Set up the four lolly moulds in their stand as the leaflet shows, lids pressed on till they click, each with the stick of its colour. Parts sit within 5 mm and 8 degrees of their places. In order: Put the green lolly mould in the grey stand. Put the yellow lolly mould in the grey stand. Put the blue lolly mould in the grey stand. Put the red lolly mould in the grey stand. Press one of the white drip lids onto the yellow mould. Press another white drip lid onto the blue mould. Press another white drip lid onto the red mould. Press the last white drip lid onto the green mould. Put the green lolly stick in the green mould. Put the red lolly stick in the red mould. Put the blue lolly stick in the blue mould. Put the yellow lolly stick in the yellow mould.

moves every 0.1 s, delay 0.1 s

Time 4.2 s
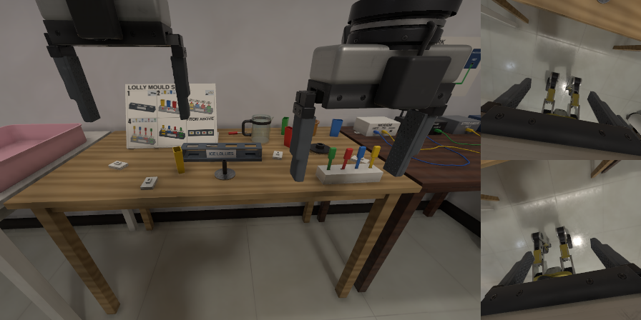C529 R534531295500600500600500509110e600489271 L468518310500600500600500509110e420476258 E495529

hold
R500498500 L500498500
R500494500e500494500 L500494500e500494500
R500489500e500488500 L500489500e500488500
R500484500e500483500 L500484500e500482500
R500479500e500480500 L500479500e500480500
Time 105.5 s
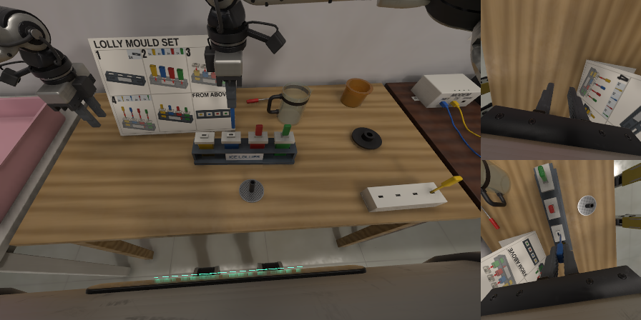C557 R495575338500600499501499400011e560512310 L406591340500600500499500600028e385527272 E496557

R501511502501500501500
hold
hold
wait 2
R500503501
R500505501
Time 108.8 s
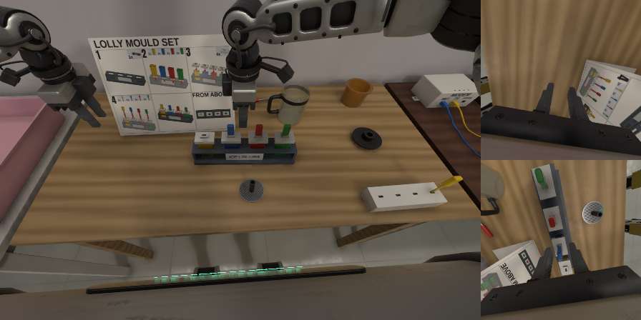C557 R509586336499600500502500400032e577514308 L406591340501600500499500600028e385527272 E496557

R555496485499499500500
R554497485
R555498485500499499500
R555498484500499499500
R555498484e543501464
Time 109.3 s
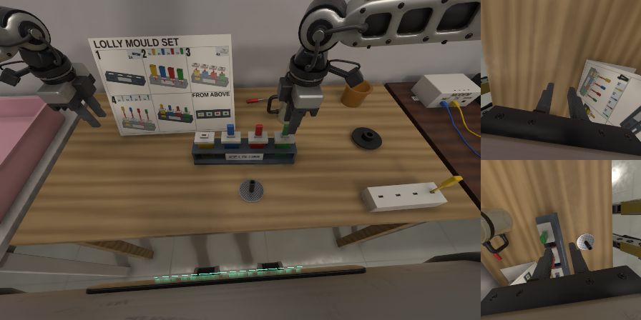C557 R538584328499600500503500400032e604513294 L406591340501600500499500600028e385527272 E496557

R555499485e541502460
R554500485499499500500
R554500485
R554500485500499499500
R555500485
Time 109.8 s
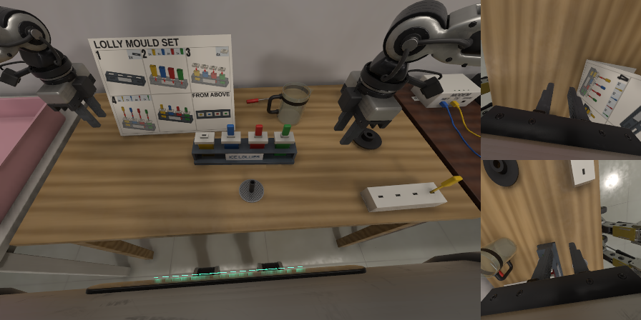C557 R568584319499600500505500400032e624518270 L406591340501600500499500600028e385527272 E496557

R555501485
R554501485500499500500
R554501486
R554502485
R555503485499499499500
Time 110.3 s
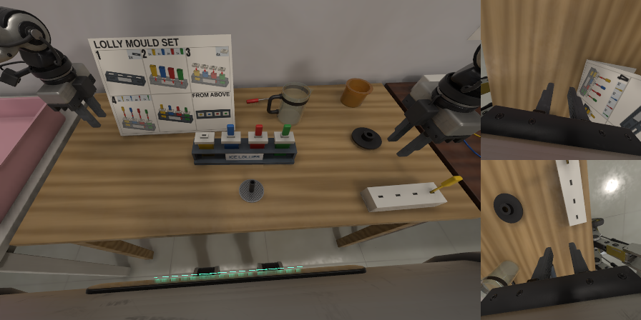C557 R594584312499600500506500400032e631525250 L406591340501600500499500600028e385527272 E496557

R554504485e501513466
R554505485e499515472
R554506486500499499500
R550509486
R543514488
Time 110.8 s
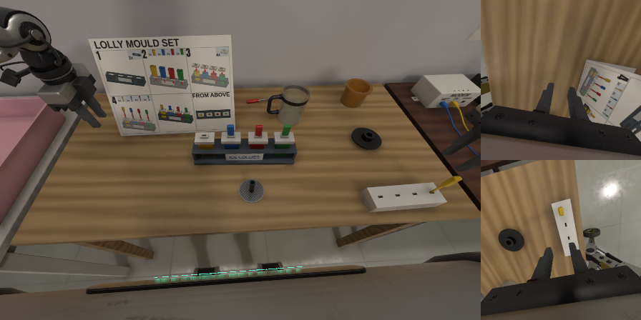C557 R624587304499600500508500400032e631532232 L406591340501600500499500600028e385527272 E496557

R530518492
R514521496
R503516499
R499507501
hold
